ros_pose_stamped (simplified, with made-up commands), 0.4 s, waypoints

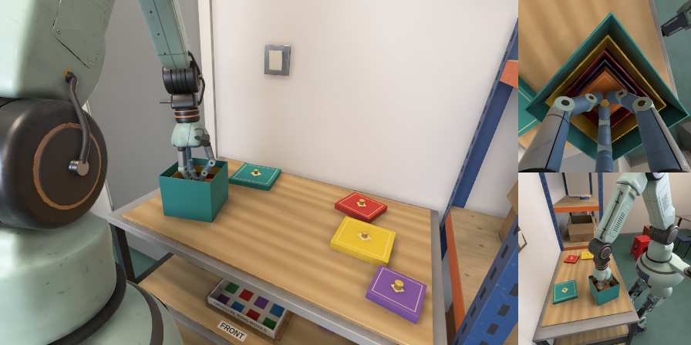R 388 64 93, -8 -12 -99, -40 91 -8, 8, tips 0 -12 146, 10 5 146, -11 6 146. Base. Camera -174 -293 417, 86 28 -43, 32 -95 3
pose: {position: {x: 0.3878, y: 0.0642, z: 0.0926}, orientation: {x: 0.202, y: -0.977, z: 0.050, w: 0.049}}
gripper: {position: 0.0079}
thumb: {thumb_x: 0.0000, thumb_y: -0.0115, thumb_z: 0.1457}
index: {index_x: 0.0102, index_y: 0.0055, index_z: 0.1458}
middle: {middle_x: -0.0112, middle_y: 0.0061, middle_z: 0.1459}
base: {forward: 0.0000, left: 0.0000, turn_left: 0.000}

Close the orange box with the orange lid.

pose: {position: {x: 0.3865, y: 0.0636, z: 0.0854}, orientation: {x: 0.202, y: -0.977, z: 0.050, w: 0.049}}
gripper: {position: 0.0000}
thumb: {thumb_x: 0.0000, thumb_y: 0.0037, thumb_z: 0.1377}
index: {index_x: -0.0082, index_y: -0.0043, index_z: 0.1343}
middle: {middle_x: 0.0069, middle_y: -0.0067, middle_z: 0.1329}
